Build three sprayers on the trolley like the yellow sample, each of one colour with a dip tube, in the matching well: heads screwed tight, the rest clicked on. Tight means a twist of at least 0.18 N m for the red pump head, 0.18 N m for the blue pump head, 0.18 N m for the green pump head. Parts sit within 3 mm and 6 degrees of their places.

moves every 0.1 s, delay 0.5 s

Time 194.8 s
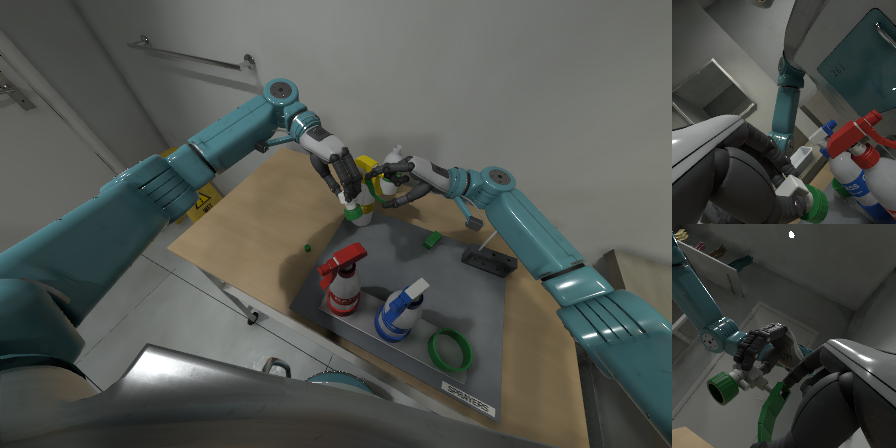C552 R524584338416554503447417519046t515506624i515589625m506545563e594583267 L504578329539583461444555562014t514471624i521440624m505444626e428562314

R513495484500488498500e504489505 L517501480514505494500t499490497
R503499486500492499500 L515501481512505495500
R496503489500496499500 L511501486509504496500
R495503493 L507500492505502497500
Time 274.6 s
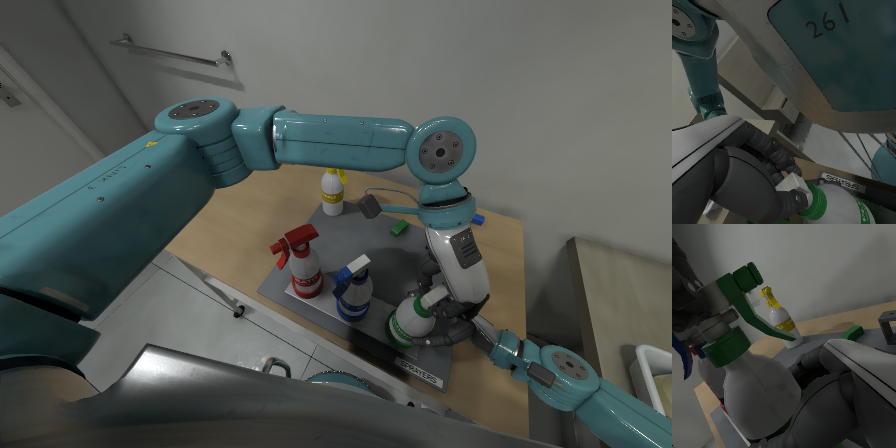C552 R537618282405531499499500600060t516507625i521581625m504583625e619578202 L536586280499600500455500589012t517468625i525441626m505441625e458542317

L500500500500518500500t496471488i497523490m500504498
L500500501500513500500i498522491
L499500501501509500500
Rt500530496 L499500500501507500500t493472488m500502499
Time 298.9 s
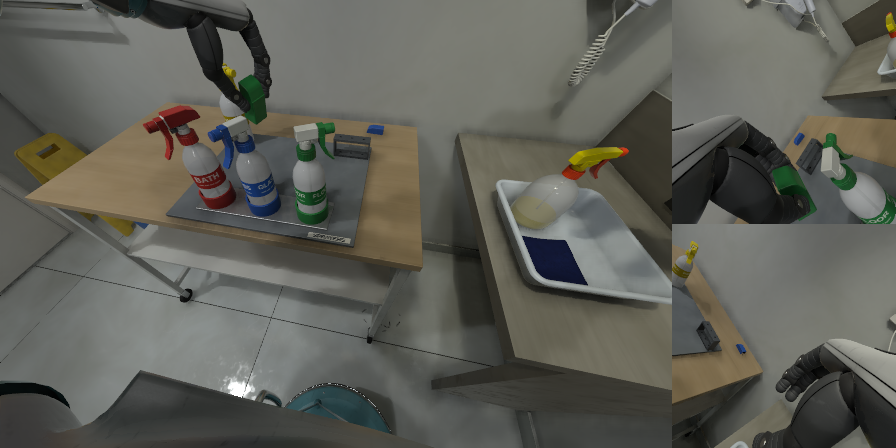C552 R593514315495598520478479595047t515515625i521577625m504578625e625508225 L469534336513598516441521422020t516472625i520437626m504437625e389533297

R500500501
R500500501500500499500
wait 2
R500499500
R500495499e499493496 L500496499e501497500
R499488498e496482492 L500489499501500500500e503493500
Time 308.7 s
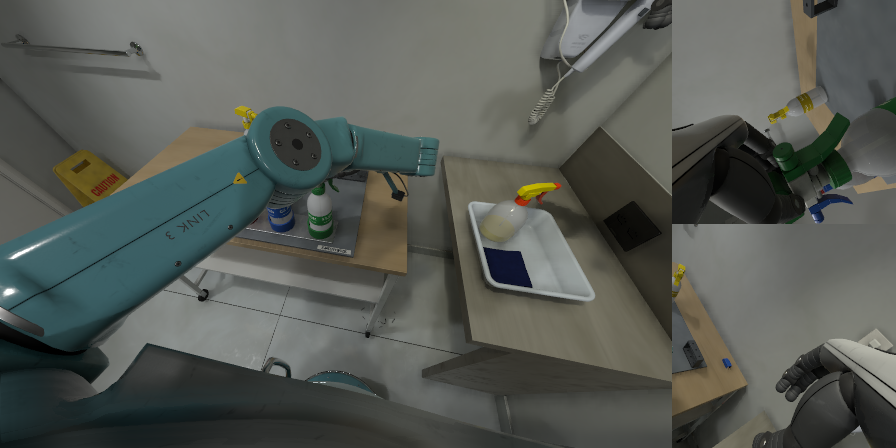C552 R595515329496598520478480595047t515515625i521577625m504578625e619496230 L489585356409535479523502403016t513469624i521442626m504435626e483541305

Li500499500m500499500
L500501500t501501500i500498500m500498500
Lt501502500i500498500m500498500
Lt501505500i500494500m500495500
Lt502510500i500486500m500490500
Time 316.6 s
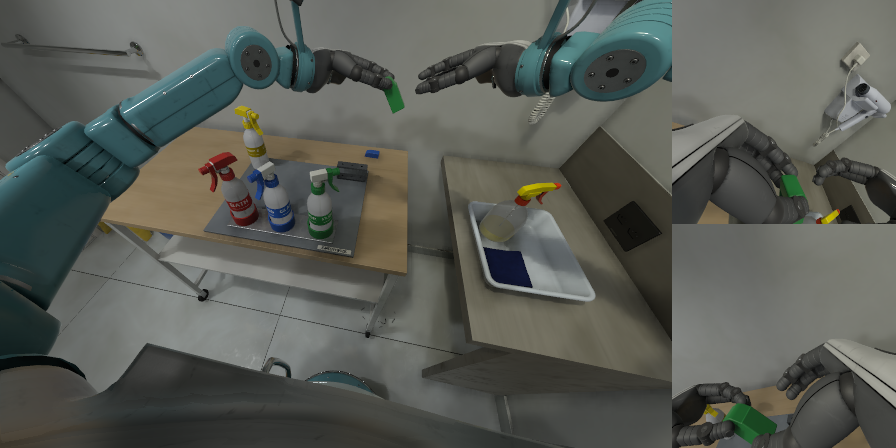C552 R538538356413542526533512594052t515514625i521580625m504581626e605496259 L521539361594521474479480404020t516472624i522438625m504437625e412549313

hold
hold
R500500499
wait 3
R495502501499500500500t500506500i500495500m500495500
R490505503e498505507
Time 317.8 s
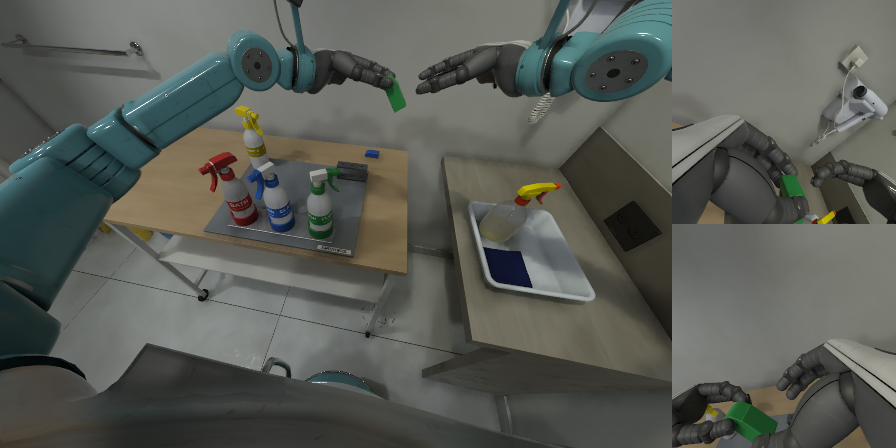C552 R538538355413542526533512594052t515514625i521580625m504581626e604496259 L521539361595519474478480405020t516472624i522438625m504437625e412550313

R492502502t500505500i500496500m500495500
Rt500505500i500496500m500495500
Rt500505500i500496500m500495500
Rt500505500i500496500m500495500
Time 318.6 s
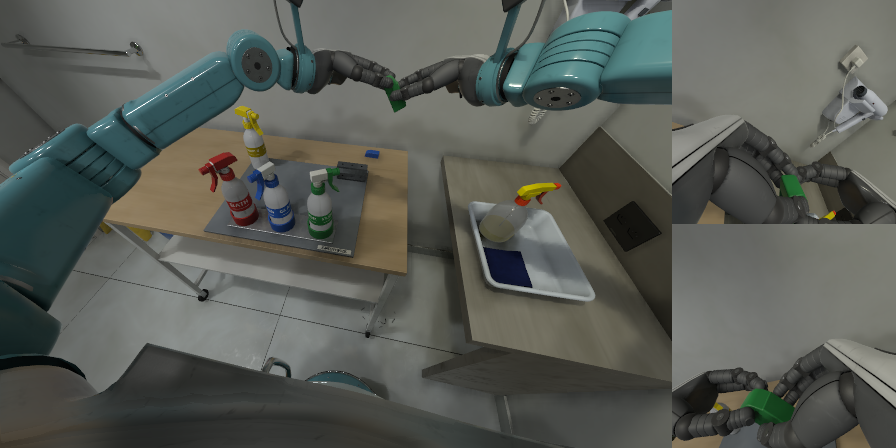C552 R528543358413542525533514593028t516526625i521569625m504568626e605505267 L521539361595519474478480405020t516472624i522438625m504437625e412550313

Rt501515496i500492497m500493498
Rt502520494i500488496m500492497 Lt501491498i499506498m500503499
Lt499500500i500501500m500501500
Lt500501500i500499500m500499500
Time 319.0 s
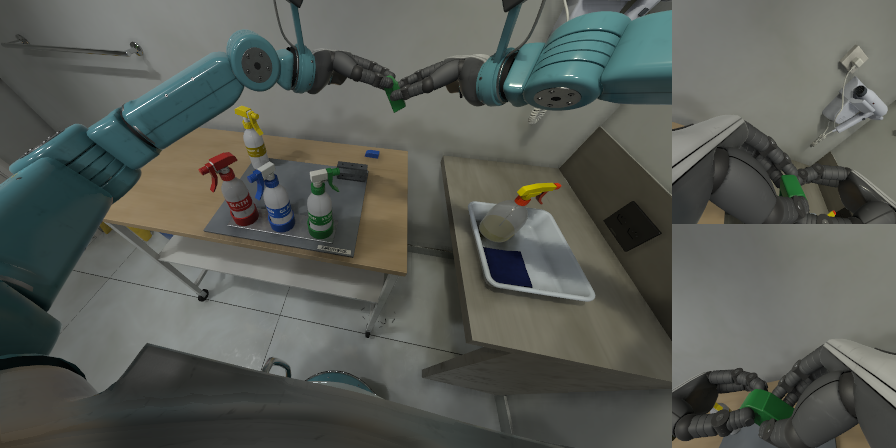C552 R528543358412542525533514593023t515528625i521565626m504566626e605505267 L521539361595519474478480405020t516472624i522438625m504437625e412550313

R500500500 Lt500501500i500498500m500498500
L499500500t500502500i500498500m500497500
L497500500t500502500i500497500m500497500
L491498502t500508500i500490500m500491500
L481496505t500510500i500487500m500488500
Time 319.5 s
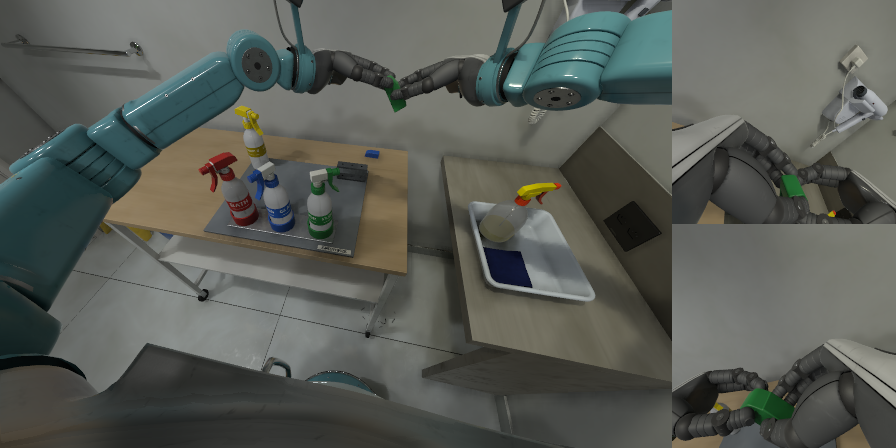C552 R528543358412542525533514593020t516530624i521565625m504565625e605505267 L521539361595519474478480405021t516473624i521437626m504437625e412550313

L475495507t500507500
L477495506
L485497504
hold
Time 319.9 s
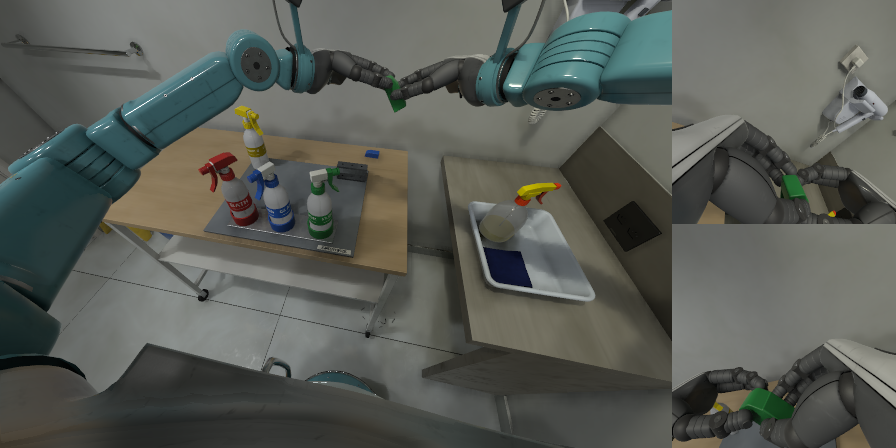C552 R528543358412542525533514593020t516529624i522564625m504565625e605505267 L521539361595519474478480405026t516476624i521435626m504434626e412550313

hold
L500500500
hold
hold
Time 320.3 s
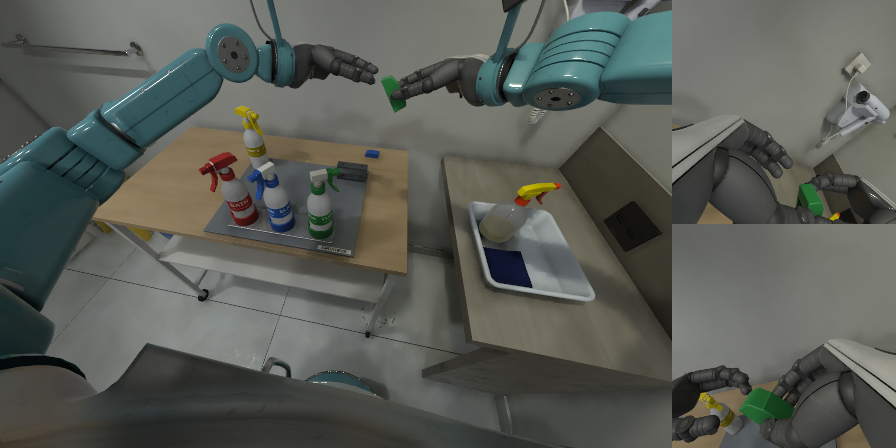C552 R528543358412542525533514593020t516529624i522564625m504565625e605505267 L512537363595519474478480404047t515484624i521422626m504422626e407550311

Re505509501
Re510519502
Re511524503
Re510525503
Re508525504
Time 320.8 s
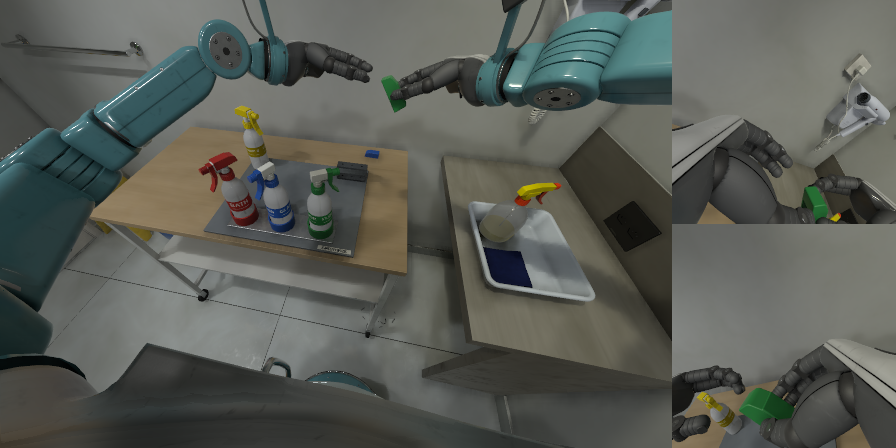C552 R528543358412542525533514593020t516529624i522564625m504565625e605505267 L511537364595519474478480405047t515484624i521422626m504422626e406550311

Re506523504
hold
hold
hold
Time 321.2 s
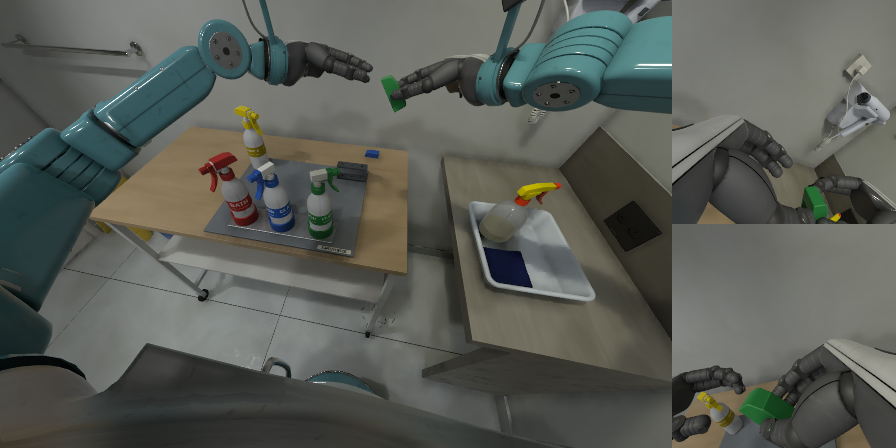C552 R528542358413542525533514593020t516529624i522564625m504565625e607511268 L511537364595519474478480405047t515484624i521422626m504422626e406550311

R504503495500499498500 L495503497501501502500
R510506490501498496500e507492489 L489506493503501504500
R519512481502497492500e511482480 L479511487507502508500e478498489
R527517473503496488500e514477472 L470517481509504511500e471496483
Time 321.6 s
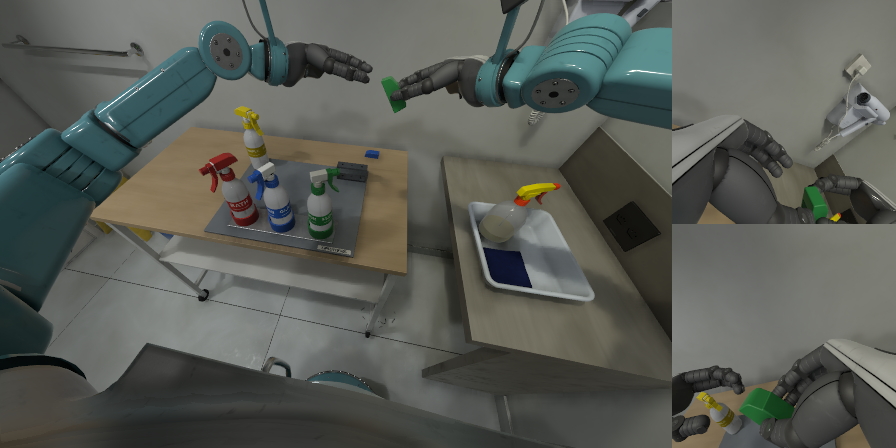C552 R528543358413542525533514593020t516529624i522564625m504565625e610520269 L511537364595519474478480405047t515484624i521422626m504422626e406550311

R532519467503495486500 L464519477510505513500
R534521465503494485500 L462522475511505514500
R534523465503494485500 L461523475511505515500
R534524465503493485500 L462523476511505515500
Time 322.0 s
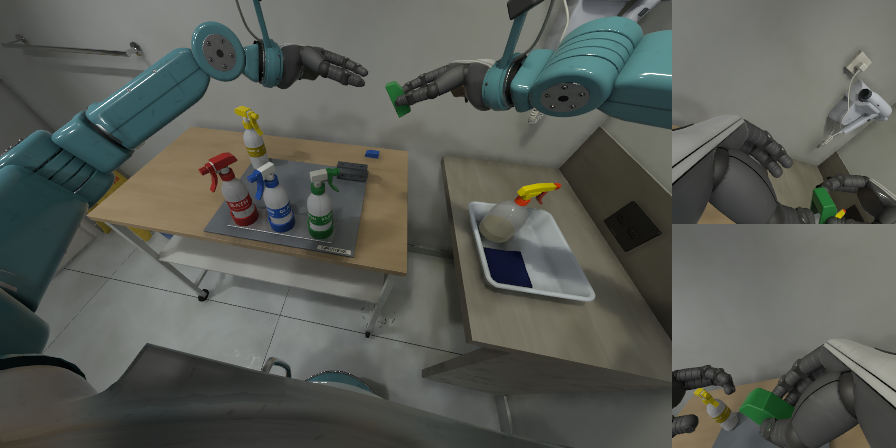C552 R531544355414545524532512594020t516529624i522564625m504565625e611518267 L508539362594524474478482404047t515484624i521422626m504422626e404550309

R534523465502493485500 L463525476511505515500
R534522465502494485500 L465527477511505514500
R532522467503494485500 L470530480511505514500
R529521469503494486500 L475531483510504513500
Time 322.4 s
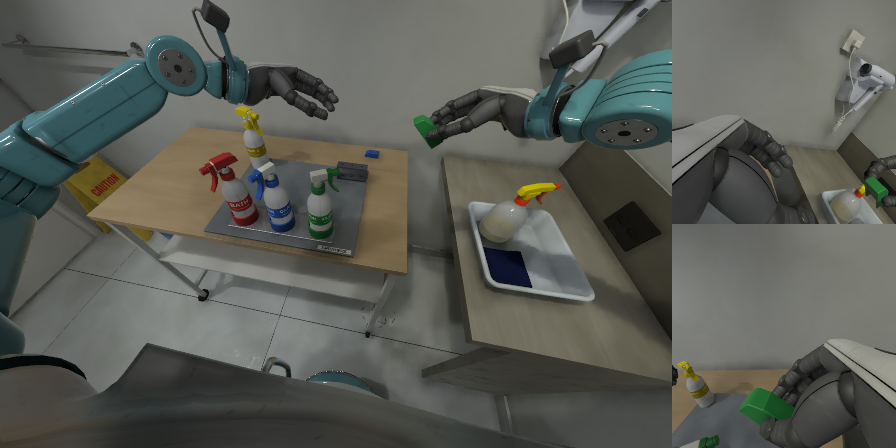C552 R545553342423560520526501596020t516530624i522564625m504565625e619513254 L492548353586545474475493404047t515484624i521422626m504422626e391549301

R522516477502496490500 L482525488507503510500
R514510485501497493500 L489517493504502506500
R507505493 L495508497502501503500
hold
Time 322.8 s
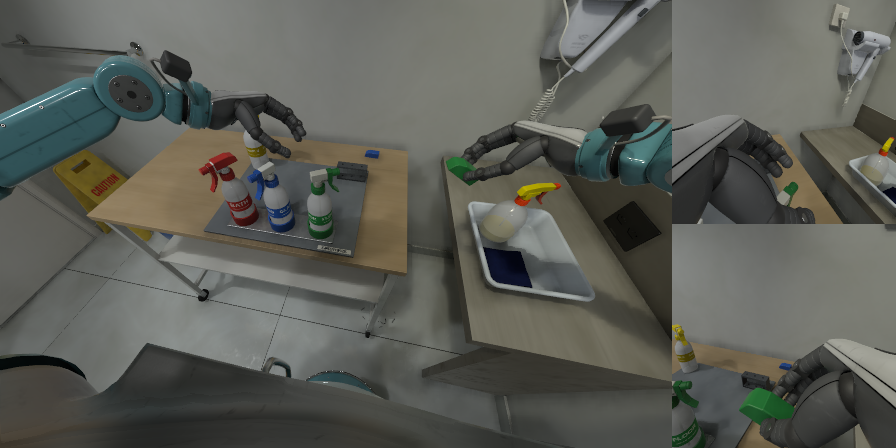C552 R559563327435574517518493598020t516529624i522564625m504565625e626516238 L477560343573565478469503405047t515484624i521422626m504422626e379547289

hold
hold
B500502504
B501507516
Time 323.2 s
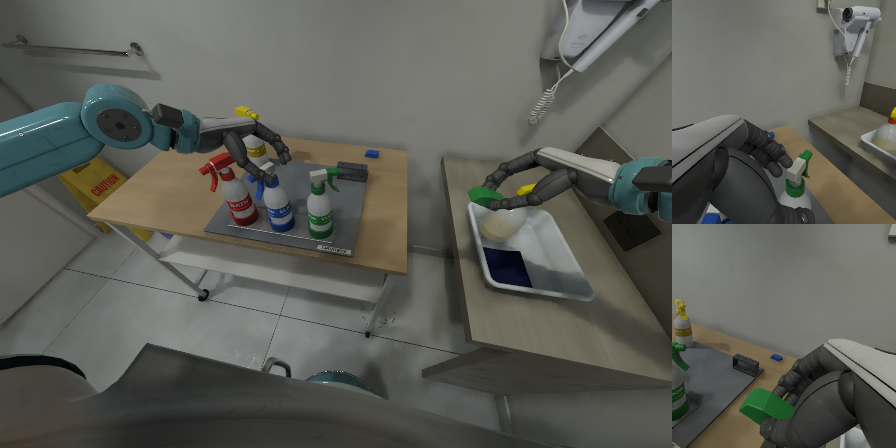C552 R568569318445582516511487599020t516529624i522564625m504565625e631522226 L470569339564575483465508407047t515484624i521422626m504422626e374545281

L499501501 B503515533
B504522549
B504527560
B504529565
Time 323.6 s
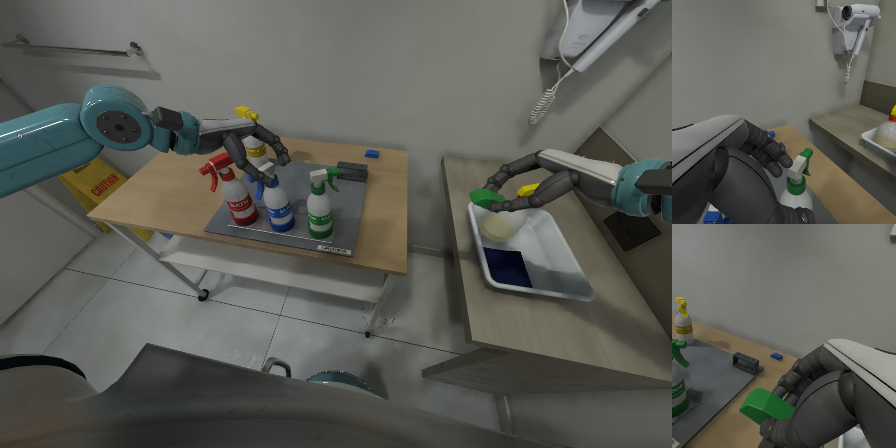C552 R568569318445582516510488599020t516529624i522564625m504565625e631523225 L470569339563576483465508407047t515484624i521422626m504422626e373545280

B504529565
B504526560
B504522550
B503515536
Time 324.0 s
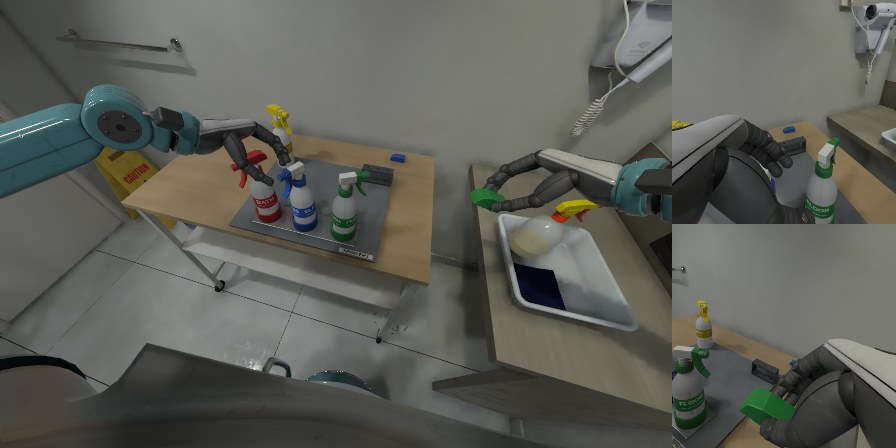C552 R568569318445582516510488599020t516529624i522564625m504565625e632523222 L470570339563576483465508407047t515484624i521422626m504422626e376545282

B501508518
hold
hold
hold
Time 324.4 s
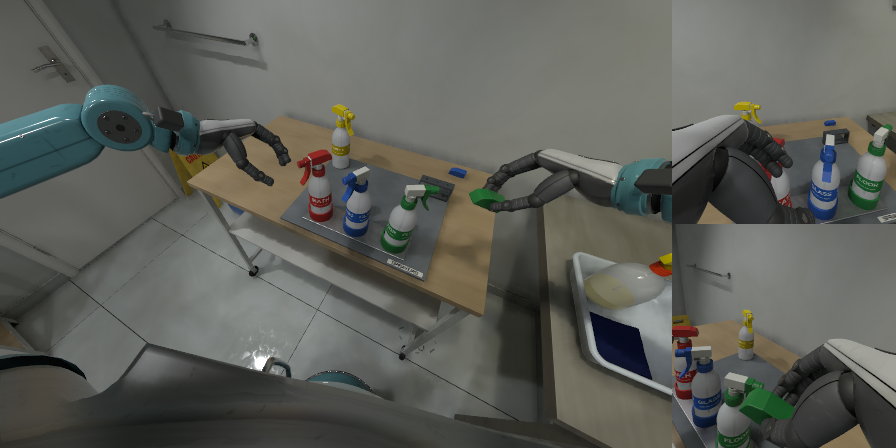C552 R568569318445582516510488599020t516529624i522564625m504565625e632523222 L470570339563575483465508407047t515484624i521422626m504422626e376545282

hold
L499500500
hold
hold
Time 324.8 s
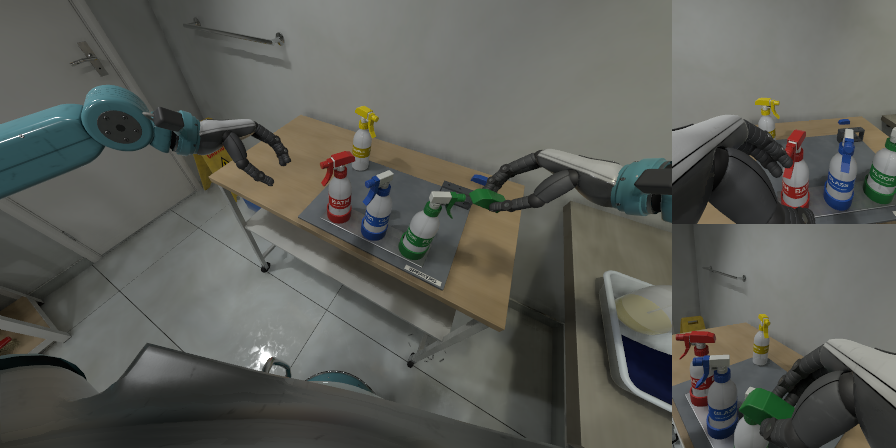C552 R568569318445582516510488599020t516529624i522564625m504565625e631523226 L470570339563575483465508407047t515484624i521422626m504422626e373545280

hold
hold
R499496502499500499500
R497493505497499497500
R491489513494499493500
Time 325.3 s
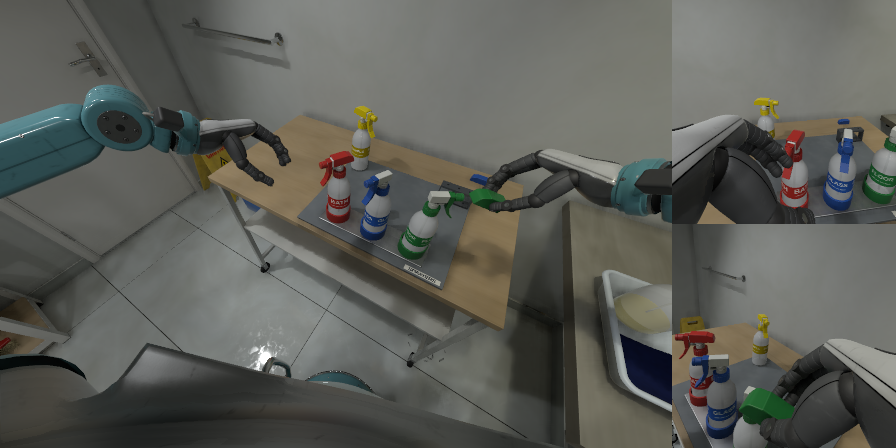C552 R568569318445582516510488599020t516529624i522564625m504565625e631523226 L470570339563576483465508407047t515484624i521422626m504422626e373545280

R486489521492498490500
R481492528490498489500
R478498532489498488500
R478506531489498487500
R480514527489498487500
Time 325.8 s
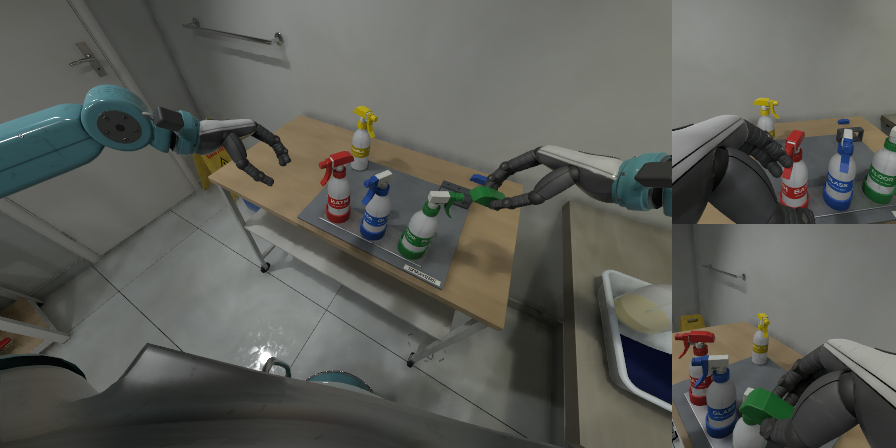C552 R567568319446583514510490599020t516529624i522564625m504565625e630521228 L470570339563576483465508407047t515484624i521422626m504422626e373545280

R485522521490498489500e470498541
R489525515491498490500e477507534
R494521509494499492500e485510524
R496514506496499495500e492510515
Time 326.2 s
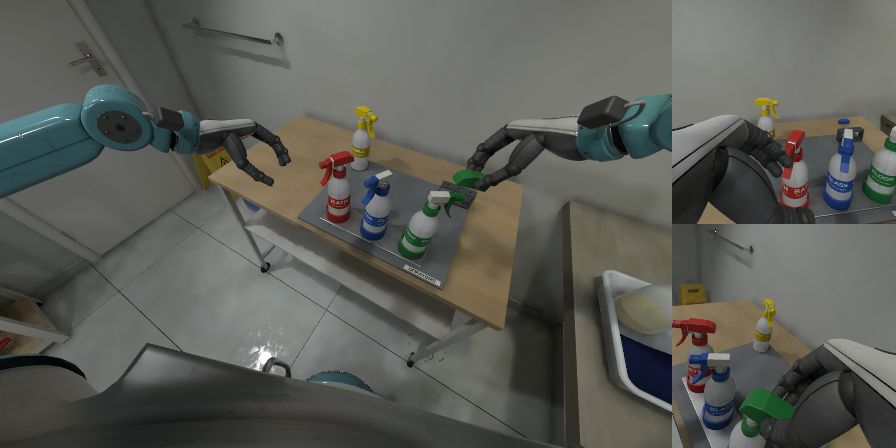C552 R561565329460591500506502600020t516529624i522564625m504565625e620506246 L470570339563576483465508407047t515484624i521422626m504422626e373545280

R499507503
hold
hold
R500500499
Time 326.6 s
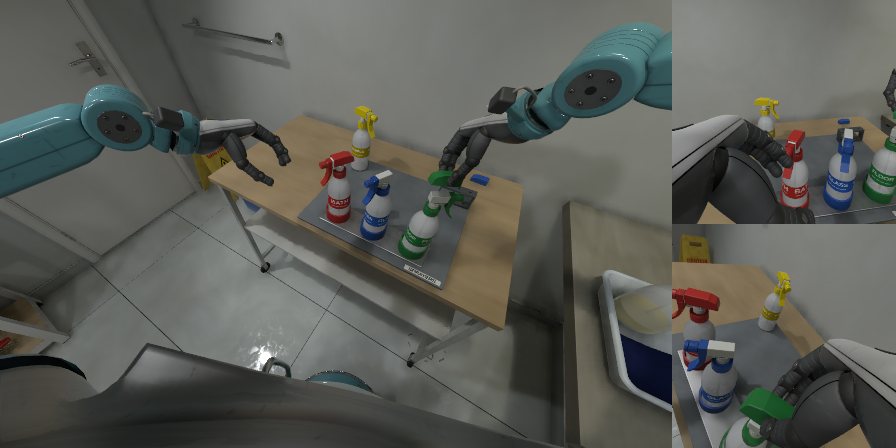C552 R555574338475596484505517598020t516529624i522564625m504565625e607503264 L470570339563576483465508407047t515484624i521422626m504422626e373545280

hold
R500501500500500499500
R500503501499500498500i498488496m500493498e500506504
R499506501499500498500e501509505
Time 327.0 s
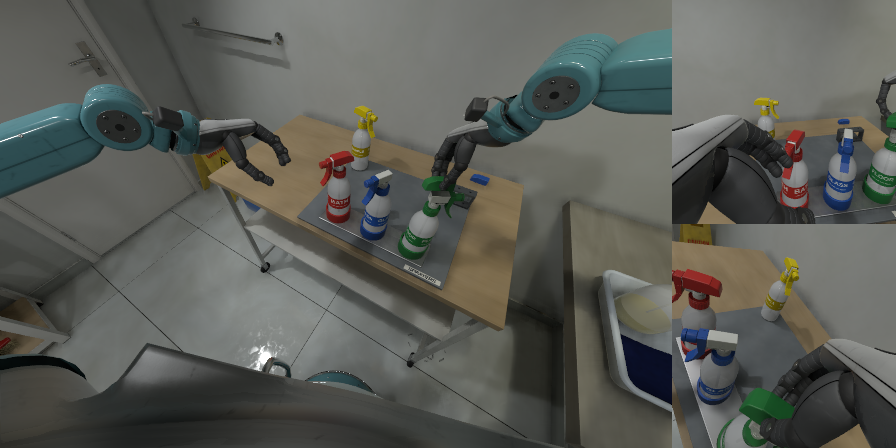C552 R554577339480596481504521598020t516529624i522564625m504565625e605506268 L470569339563576483465508407047t515484624i521422626m504422626e373545280

R500509501499500499500e501508504
R500508499e501505502
R500504497
R500502495502499500500
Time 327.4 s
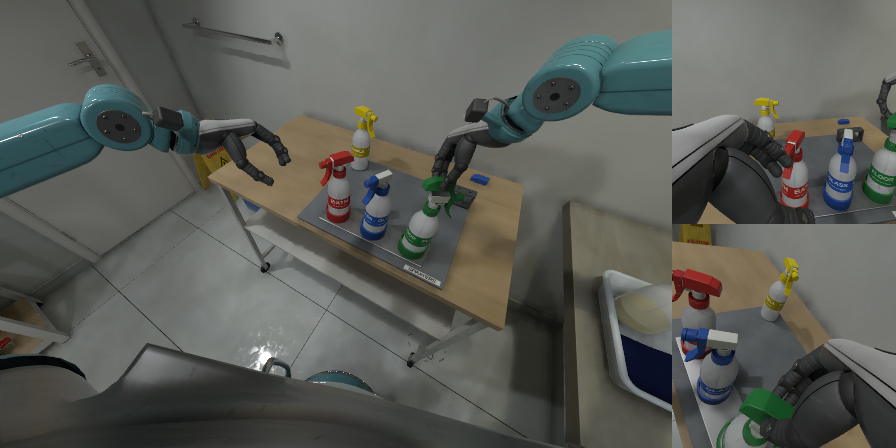C552 R554577339480596481505521598020t516529624i522564625m504565625e605506268 L470569339563576483465508407047t515484624i521422626m504422626e373545280

R500502495506500499500
R500503495509500499500
R500503495510500500500
R500504496510500500500i500489497
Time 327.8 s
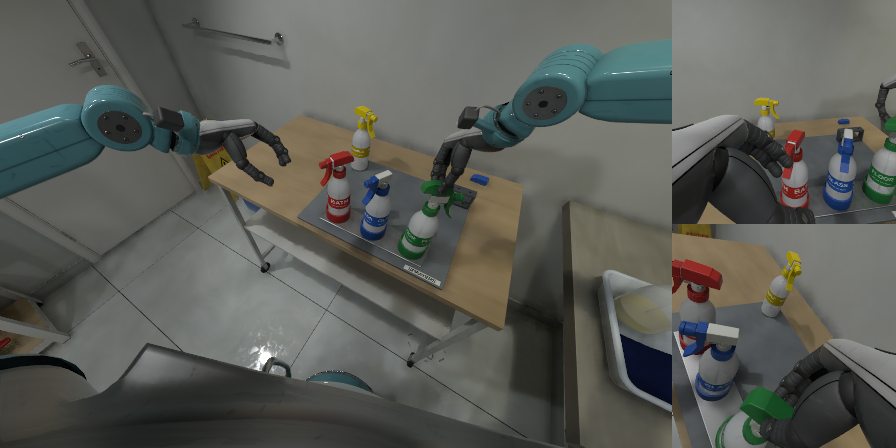C552 R554580339482596480505522597020t516529624i520564625m504564625e605509269 L470570339563576483465508407047t515484624i521422626m504422626e373545280

R500504496510500500500
R500504496510500499500
R500505495509500499500
R500507497508500500500
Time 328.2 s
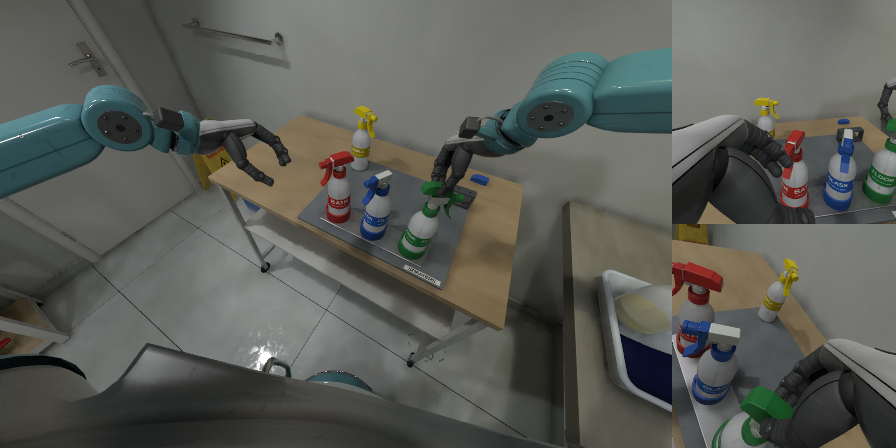C552 R554580338483598487505514599020t516529624i520564625m504564625e607508267 L470570339563576483465508407047t515484624i521422626m504422626e373545280

R500510499505500500500
R501513500502500500500
R500510501t500518495
R500508500
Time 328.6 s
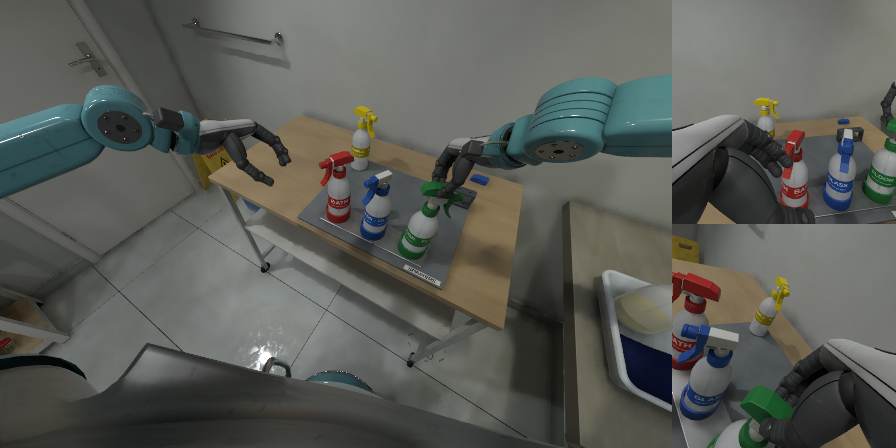C552 R554580337483598502505499600020t516529624i520564625m504564625e610508263 L470570339563576483465508407047t515484624i521422626m504422626e373545280

hold
R500502500
R500499500
R500498500
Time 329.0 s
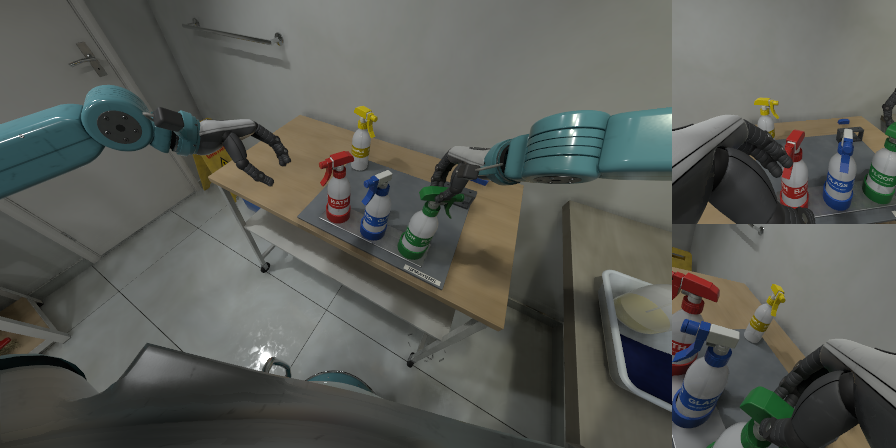C552 R554584337483598510505491599020t516529624i520565625m504564625e612511263 L470570339563576483465508407047t515484624i521422626m504422626e373545280

Rt499518494
hold
R500499500
hold
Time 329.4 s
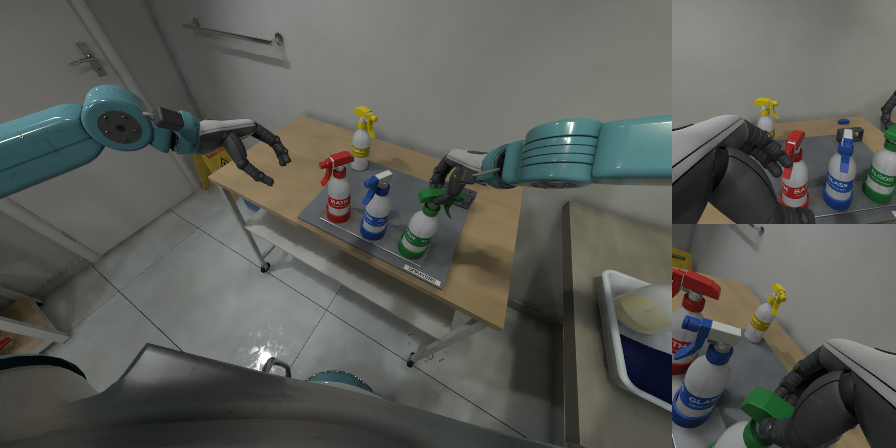C552 R554585337483598510505490599020t516529624i520565625m504564625e612512264 L470570339563576483465508407047t515484624i521422626m504422626e373545280

hold
hold
Rt500509498i500494499m500497499
Rt501500500i500499500m500499500
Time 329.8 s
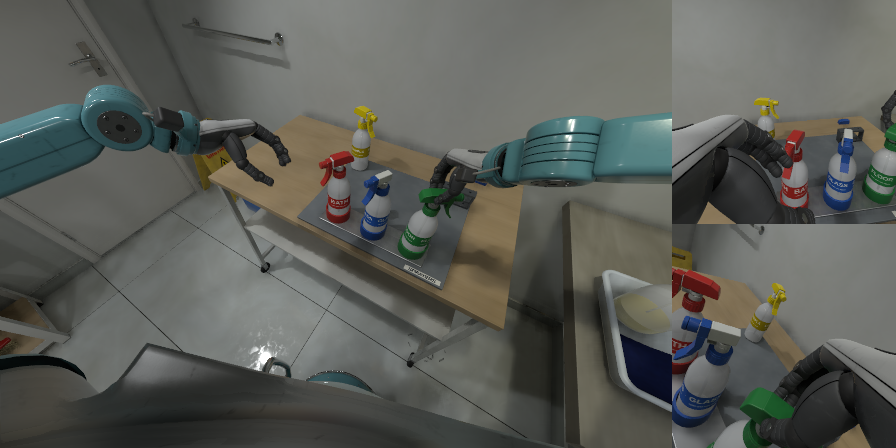C552 R554585337483598510505491599020t515529624i520564625m504564625e612511263 L470570339563576483465508407047t515484624i521422626m504422626e373545280

Rt500499500i500501500m500501500
R500498500t500499500i500502500m500502500
R500493500t500499500i500503500m500503500
R501487499t500498500i500503500m500503500
R504481495t500492500i500508500m500508500
R508478489t500489500i501510500m500510500
R515479480t500491500i501508500
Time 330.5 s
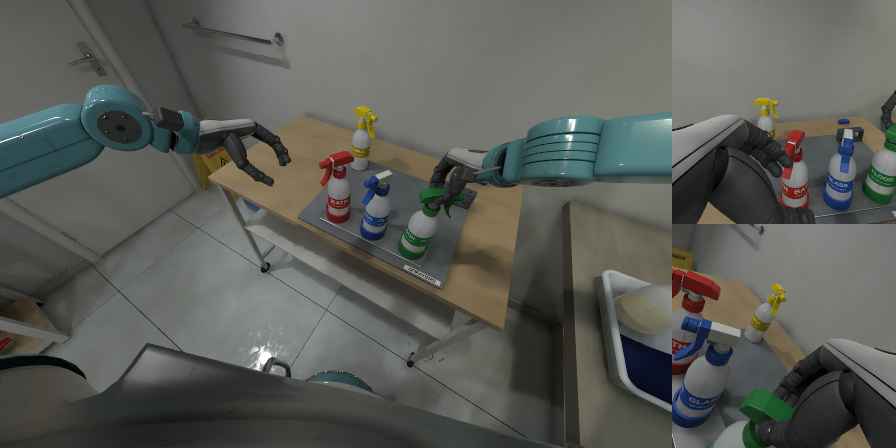C552 R554584337483598510505491599023t515527625i520565625m504565626e612511263 L470570339563576483465508407047t515484624i521422626m504422626e373545280

R522482472
R525486467e525506459
R524489468
R518492476
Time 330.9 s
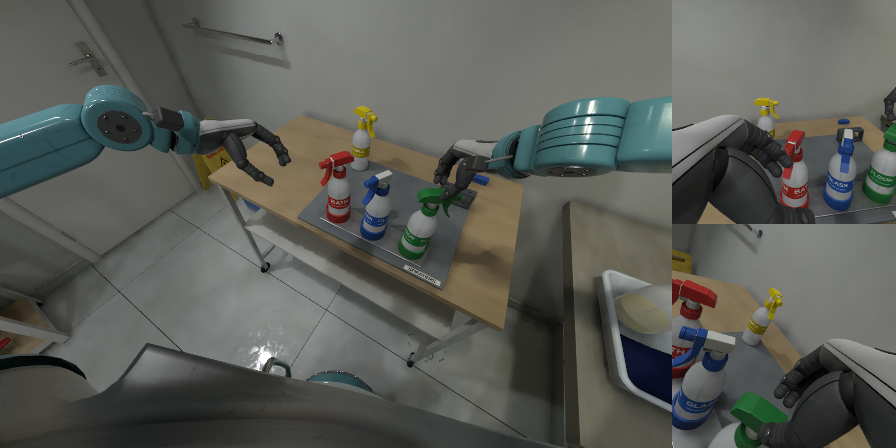C552 R555578336483598510505491599033t515523625i520571625m504571626e612508261 L470570339563576483465508407047t515484624i521422626m504422626e373545280

R511495484
R505498493
R502500498
hold
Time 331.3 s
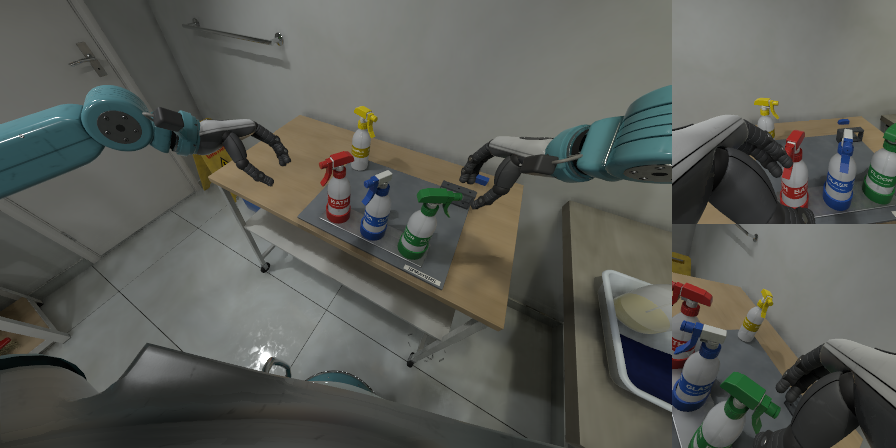C552 R564571324483598511505490599046t515516625i521577625m504577626e620507247 L470570339563575483465508407047t515484624i521422626m504422626e373545280

hold
B503500499
B512501497
B525502495
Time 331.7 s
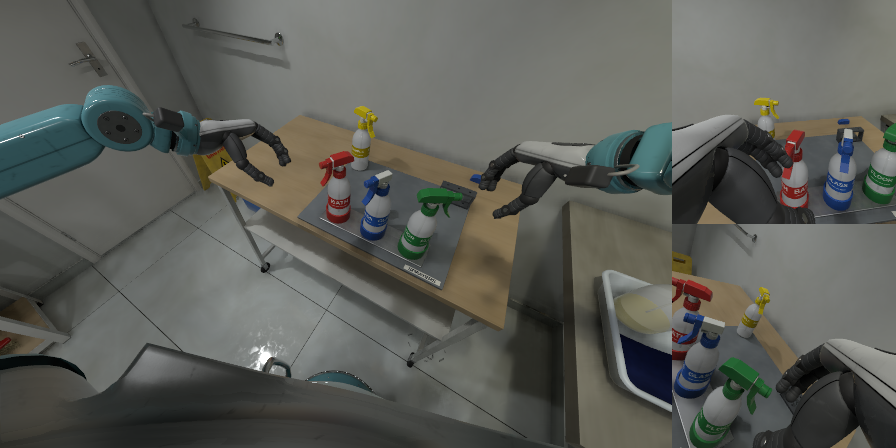C552 R568569318483598510505490599046t515516625i521577625m504577626e625510237 L470570339563576483465508407047t515484624i521422626m504422626e373545280

B538502493
B548502490
B556503488
B561504488
B563504488
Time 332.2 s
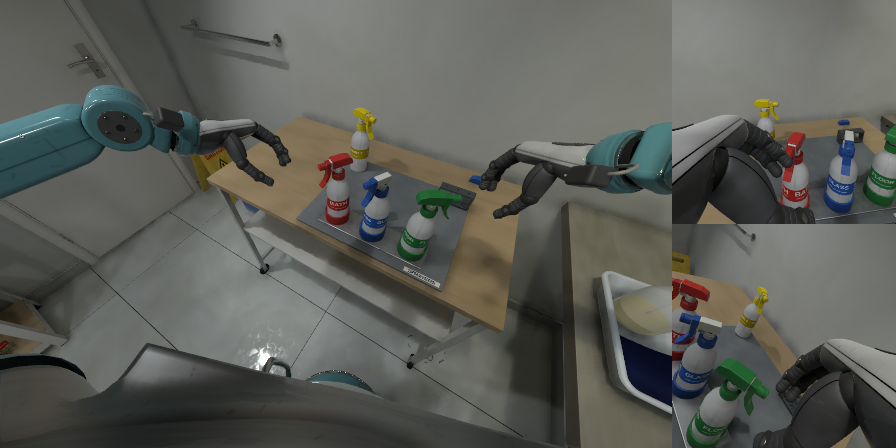C552 R568569319483598510505490599046t515516625i521577625m504577626e625510237 L470569339563576483465508407047t515484624i521422626m504422626e373545280

B561503487
B557503488
B550503490
B541502492
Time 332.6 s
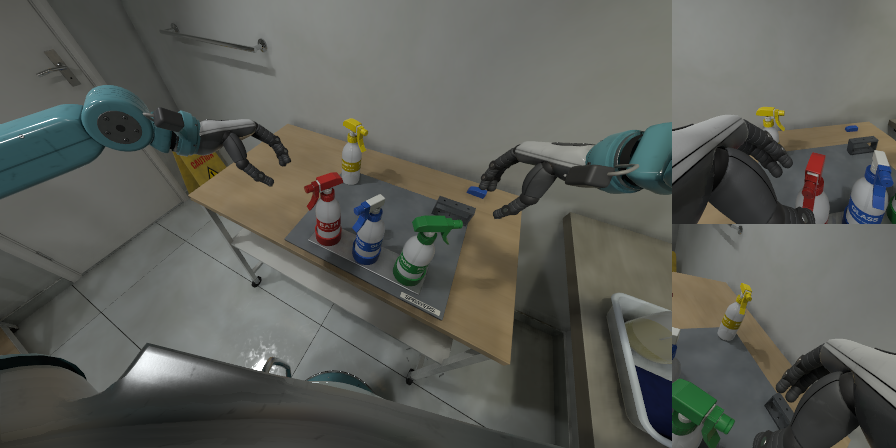C552 R568569318483598510505491599046t515516625i521577625m504577626e624510235 L470570339563576483465508407047t515484624i521422626m504422626e373545277

B530502494
B517501496
hold
hold
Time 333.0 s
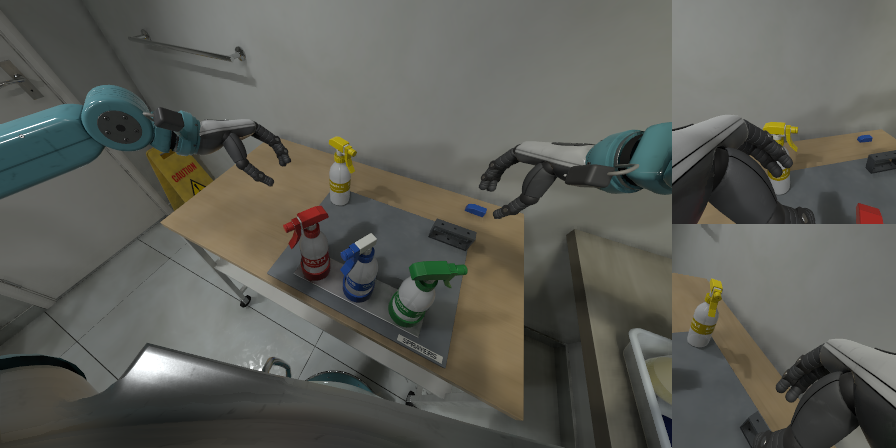C552 R568570318483598510505491599046t515516625i521577625m504577626e624510234 L470570339563576483465508407047t515484624i521422626m504422626e373545277

hold
hold
hold
hold
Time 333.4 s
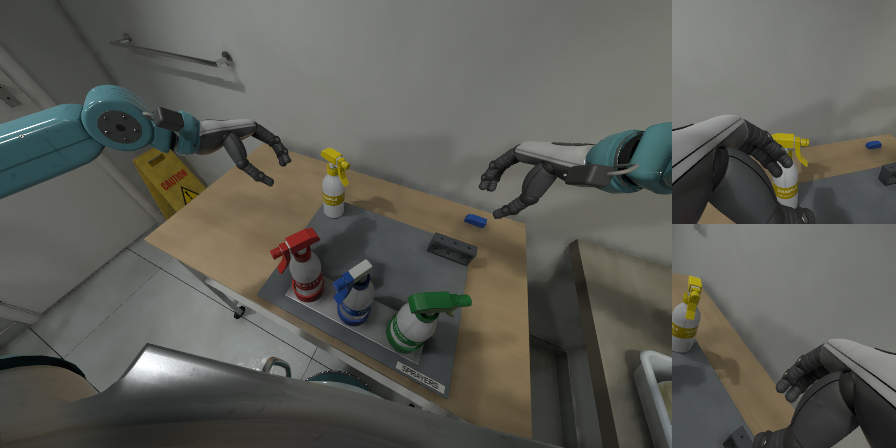C552 R568570318483598510505491599046t515516625i521577625m504577626e624510236 L470570339563576482465508407047t515484624i521422626m504422626e373545279

hold
hold
Re504511501
Re507521502
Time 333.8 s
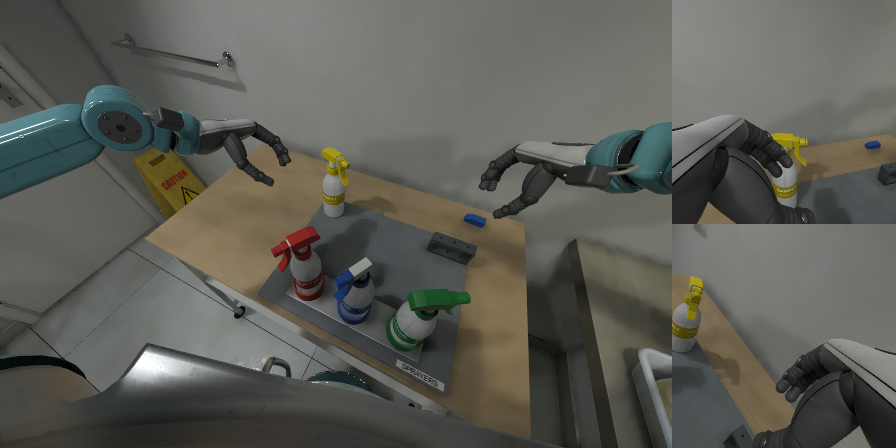C552 R568569318483598510505491599046t515516625i521577625m504577626e625510237 L470570339563576483465508407047t515484624i521422626m504422626e373545280

Re507524503
Re506521502
Re505522503
Re503520504
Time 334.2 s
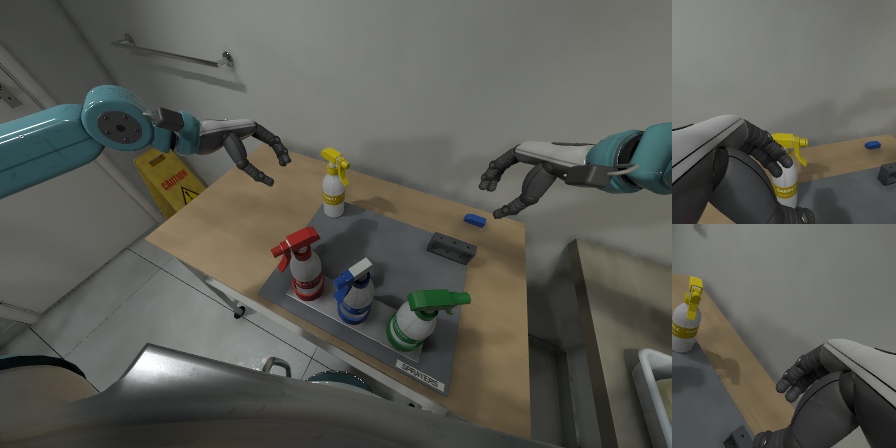C552 R568569318483598510505491599046t515516625i521577625m504577626e625510237 L470570339563576483465508407047t515484624i521422626m504422626e373545280

Re503519503
Re502514502
hold
hold
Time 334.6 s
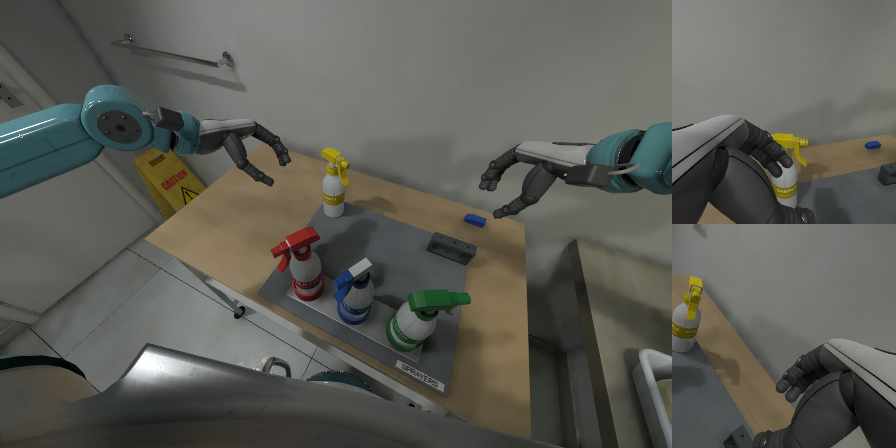C552 R568569318483598510505491599046t515516625i521577625m504577626e627518238 L470570339563576483465508407047t515484624i521422626m504422626e373545280

hold
R500495500
R500489500
R500478500e498484497
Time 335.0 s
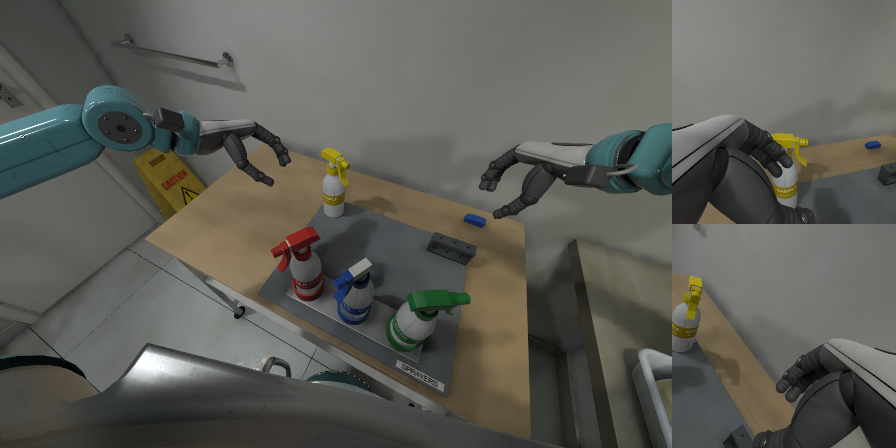C552 R568570318483598510505491599046t515516625i521577625m504577626e629526239 L470570339563576483465508407047t515484624i521422626m504422626e373545280

R500469500e496478497
R499464500e494474497
R500466500e494477497
R500474500
R500483500
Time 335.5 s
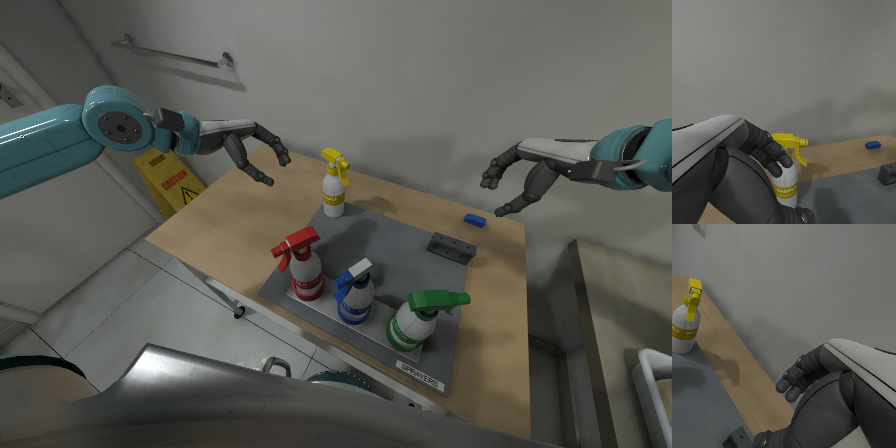C552 R568567318483598510505491599046t515516625i521577625m504577626e629526239 L470570339563576483465508407047t515484624i521422626m504422626e373545280

R500492500
hold
hold
R500501500
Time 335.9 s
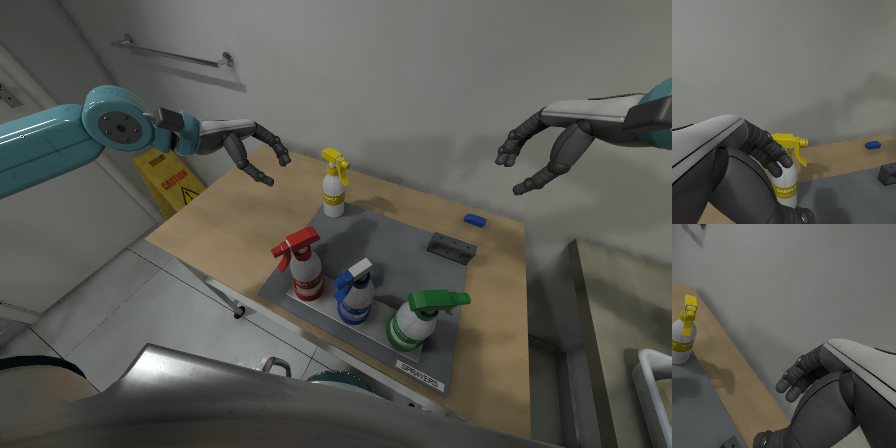C552 R568554318483598510505491599046t515516625i521577625m504577626e627516237 L470570339563576483465508407047t515484624i521422626m504422626e373545280

R500505501e498497498 L500504500e500507501
R500511501e497496496 L500511501e500516501
R500517501e496500496 L500519501e501523502
R500523501e497505497 L500523501e500525502
R501528500e497509498 L501527500499500500500e500527502
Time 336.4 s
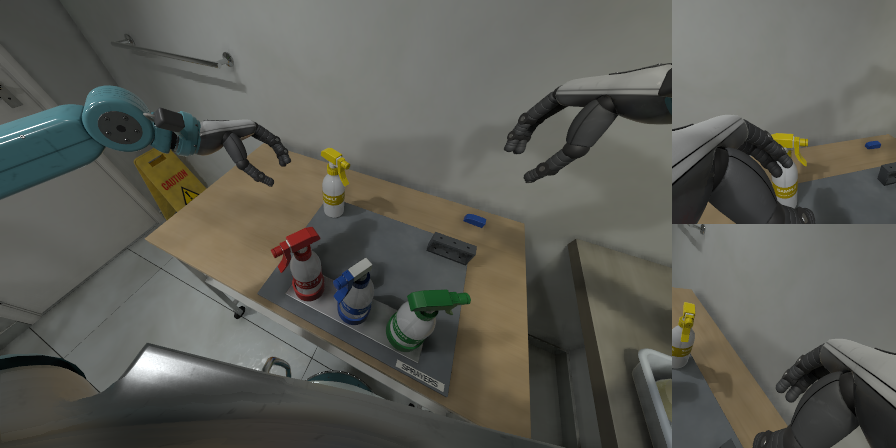C552 R568549318483598510505491599046t515516625i521577625m504577626e626514237 L470570339563576483465508407047t515484624i521422626m504422626e373545280

R500525500499500500500e498510499 L500525500e500524502
R500521500e498512500 L500522500e499522502
R500521500e499515500 L500520500e499522502
R500521501e499516500 L500521501e499523502
